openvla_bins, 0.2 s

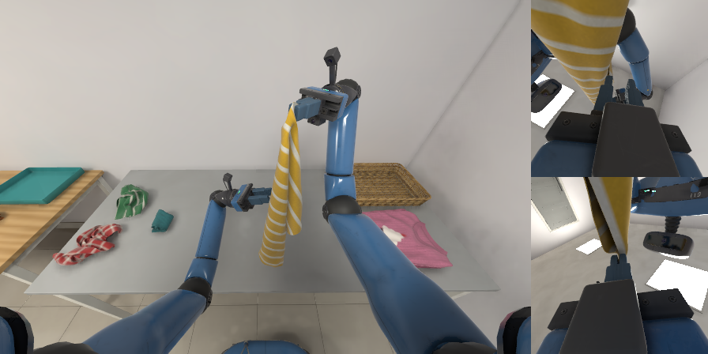R 60 -126 343, -68 43 -60, 73 45 -51, 2. L 8 61 583, 85 -13 -51, 33 -63 71, 24. Base. Head 0 42. Camera 1650, 0 -74 -67

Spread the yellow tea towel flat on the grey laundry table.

128 128 128 128 128 128 1 130 127 118 131 114 123 64 128 128 128 128 128
